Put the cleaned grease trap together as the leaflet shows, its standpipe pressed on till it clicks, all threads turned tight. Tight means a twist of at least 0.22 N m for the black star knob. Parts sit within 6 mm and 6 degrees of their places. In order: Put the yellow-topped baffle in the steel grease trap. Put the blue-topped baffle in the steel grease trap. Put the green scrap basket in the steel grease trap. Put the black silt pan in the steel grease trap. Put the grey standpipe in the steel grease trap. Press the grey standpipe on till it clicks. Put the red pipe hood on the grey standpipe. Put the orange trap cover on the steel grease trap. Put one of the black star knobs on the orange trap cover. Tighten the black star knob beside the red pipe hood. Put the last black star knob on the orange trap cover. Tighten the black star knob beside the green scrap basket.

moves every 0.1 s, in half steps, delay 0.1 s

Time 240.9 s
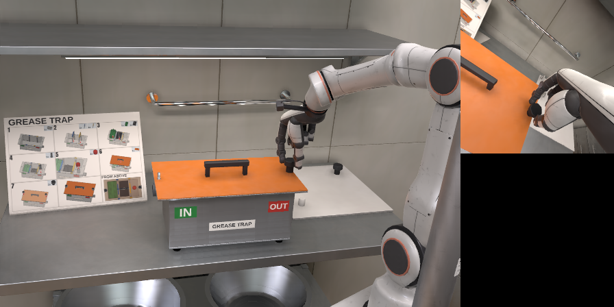C523 R550636568500600500478500598011t505543677i536586678m509564599r486559588l469557579e600542445

Rt515509497i491494497
Rt514510497i492493497
Rt512511497i494491498
Rt505499500i496502501
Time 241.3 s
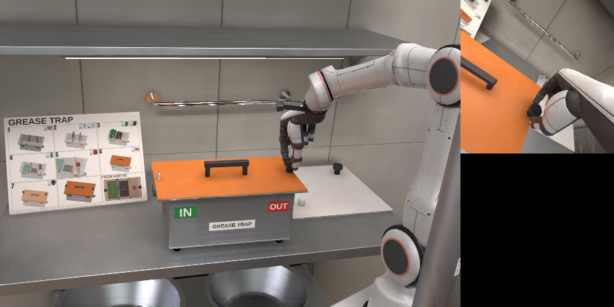C523 R550637568500600500478500598018t518538677i523591678m509564599r486559588l469557579e600542445

Rt503497500i499505501
Rt501496500i500505500
R500500500t495497500i505503500
Rt486501500i513499500
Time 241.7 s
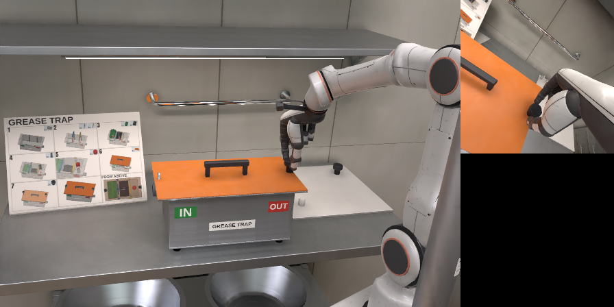C523 R550636568500600500478500598023t521535677i522596678m510564599r486559588l469557579e600542445

Rt479507500i519493500
Rt481511500i518490500
Rt491511500i509490499
Rt502512499i500490498
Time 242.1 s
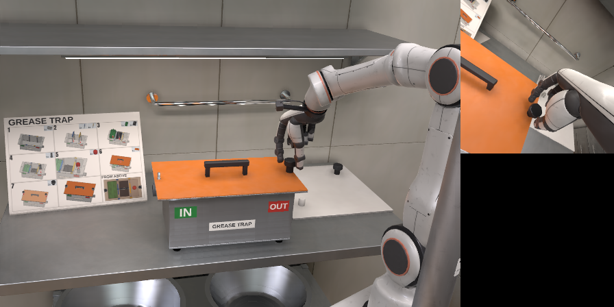C523 R550636568500600500478500598013t498542677i543588679m509564599r486559588l469557579e600542445

Rt509512499i494488497
Rt511509500i494491498
Rt510506500i495495499
Rt511505499i495496498
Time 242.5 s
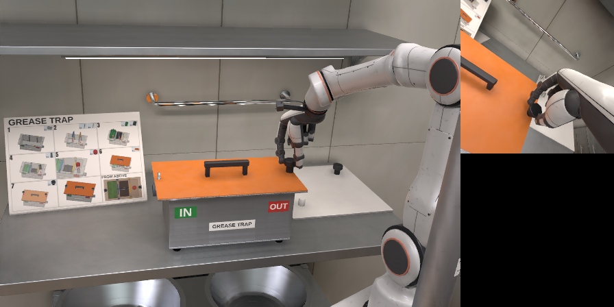C523 R550636568500600500478500598004t500548677i541581677m509564599r486559588l469557579e600542445

Rt512505499i493496498
Rt513506498i492496497
Rt515507498i491496497
Rt515508497i491495497
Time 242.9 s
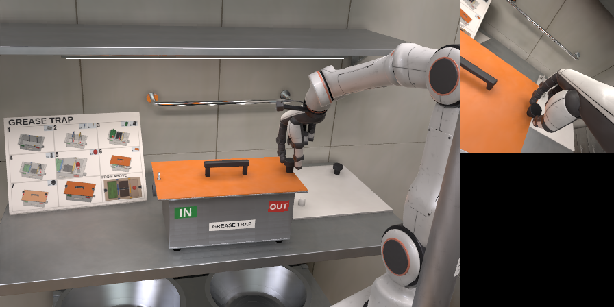C523 R550636568500600500478500598012t506542677i534586678m509564599r486559588l469557579e600542445

Rt515510497i492494497
Rt513511498i493492498
Rt507500500i495502500
Rt504498500i497504501
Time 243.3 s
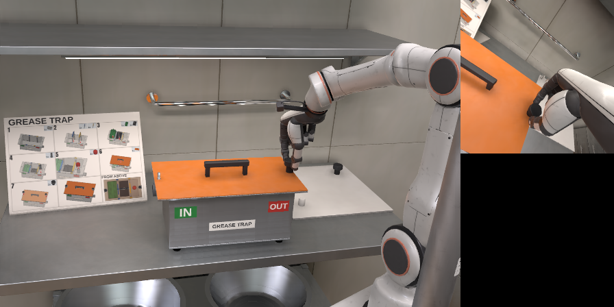C523 R550637568500600500478500598018t518538677i523591678m509564599r486559588l469557579e600542445

Rt502496499i499506500
Rt499497500i503504500
Rt490500500i510501500
Rt482505500i517495500
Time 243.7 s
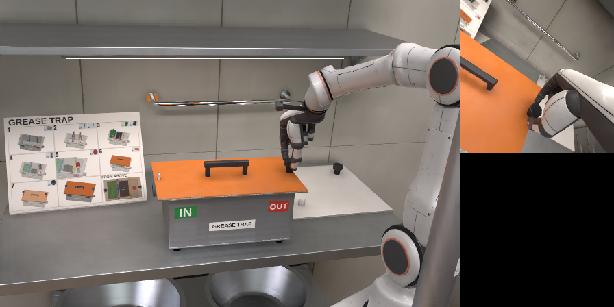C523 R550636568500600500478500598025t519534677i523596678m510564599r486559588l469557579e600542445

Rt480510500i519490500
Rt487511500i513490500
Rt497511500i503490499
Rt506512500i495489498
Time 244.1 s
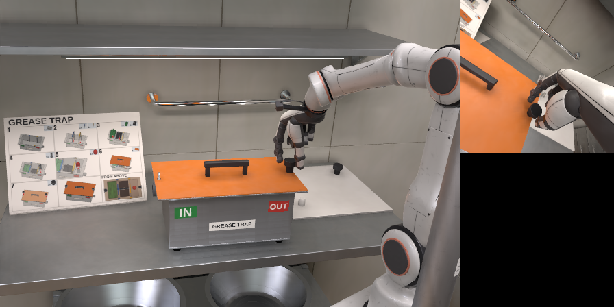C523 R550636568500600500478500598008t498545677i544585678m509564599r486559588l469557579e600542445

Rt510512499i493488497
Rt510507500i495494498
Rt510506499i495495498
Rt512505499i494496498
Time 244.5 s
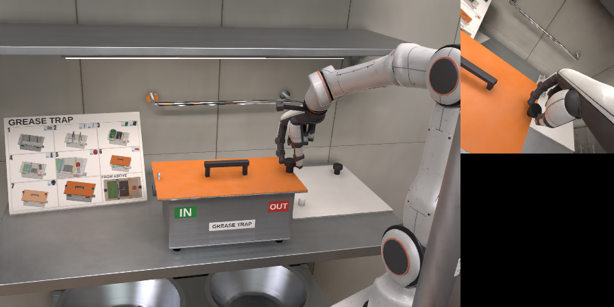C523 R550636568500600500478500598004t500547677i540581678m509564599r486559588l469557579e600542445

Rt513505499i493497498
Rt515506498i492496497
Rt516508498i491496497
Rt515509497i491494497
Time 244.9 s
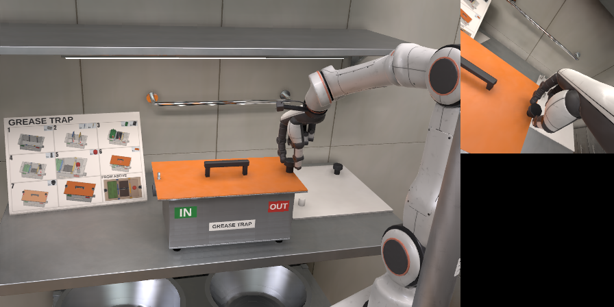C523 R550637568500600500478500598013t508541677i533587678m509564599r486559588l469557579e600542445

Rt514510497i492493497
Rt512511497i495491498
Rt505499500i496503501
Rt503496500i499506501
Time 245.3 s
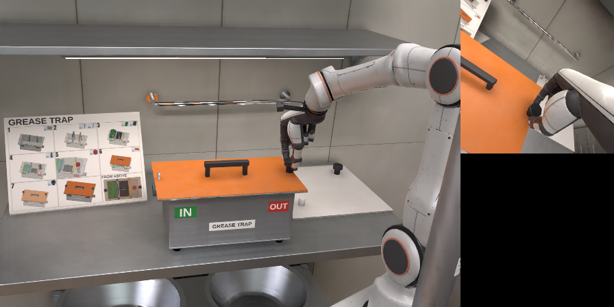C523 R550637568500600500478500598018t519538677i522591678m509564599r486559588l469557579e600542445

Rt500496500
Rt494498500i507503500
Rt485503500i515498500
Rt480509500i520492500
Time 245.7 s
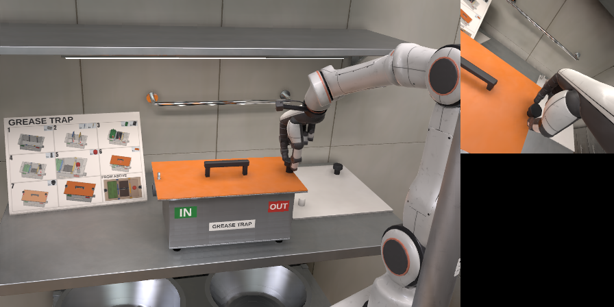C523 R550636568500600500478500598025t517534677i526596679m509564599r486559588l469557579e600542445

Rt482511499i516490499
Rt493511500i507490499
Rt503511500i498489498
Rt509512499i493488497
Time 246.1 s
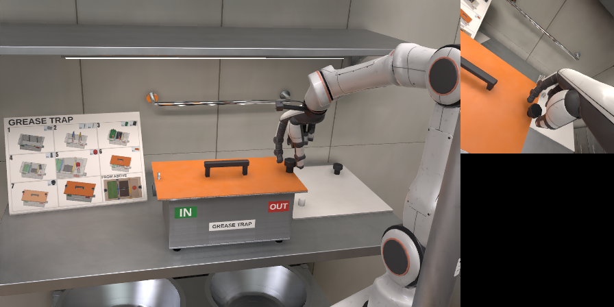C523 R550636568500600500478500598008t498546677i544585678m509564599r486559588l469557579e600542445

Rt511508500i494492498
hold
Rt511505499i495496498
Rt512506499i493496498
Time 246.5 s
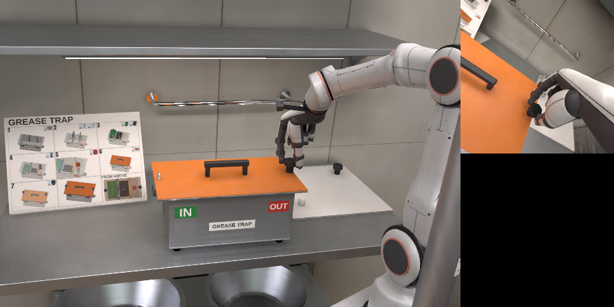C523 R550636568500600500478500598006t502546677i540582678m509564599r486559588l469557579e600542445

Rt514506498i491497497
Rt515507498i491496497
Rt516508497i491495497
Rt515510497i492493497
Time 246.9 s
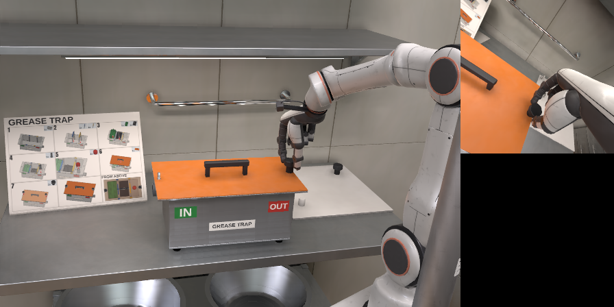C523 R550637568500600500478500598015t510540677i531589678m509564599r486559588l469557579e600542445

Rt513511497i494492498
Rt506500500i495502501
Rt504497500i498505501
Rt502496500i499506500
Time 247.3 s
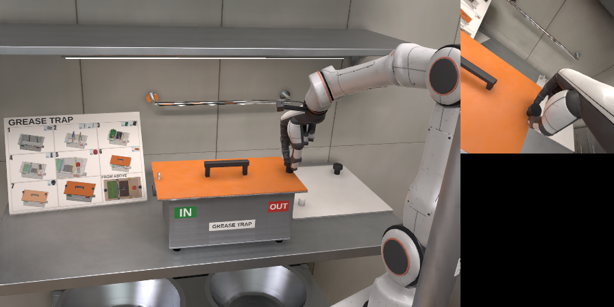C523 R550636568500600500478500598020t519537677i522592678m510564599r486559588l469557579e600542445

Rt497497500i504504500
Rt488501500i512500500
Rt480507500i518494500
Rt480511500i518490500
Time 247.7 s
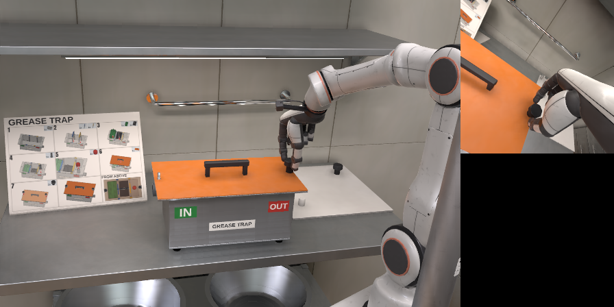C523 R550636568500600500478500598024t513535677i530596679m509564599r486559588l469557579e600542445

Rt488511499i510490499
Rt499511499i501489498
Rt508512499i495488497
Rt510511499i494489497
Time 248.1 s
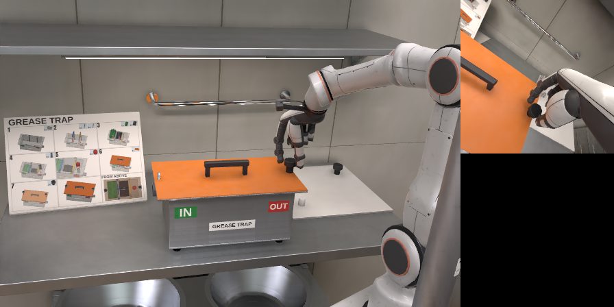C523 R550636568500600500478500598005t498547676i542583677m509564599r486559588l469557579e600542445

Rt510507500i495495499
Rt511506500i495496499
Rt512505499i494496498
R500500500t514506499i493496498
